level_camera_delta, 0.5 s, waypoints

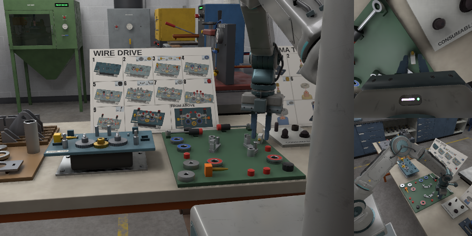R 241 324 984, 0 100 -1, 93 0 -38, 26. Base. Camera 358, 0 27 96, 100 1 0

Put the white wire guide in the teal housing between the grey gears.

R496488499500499500474 B500500500
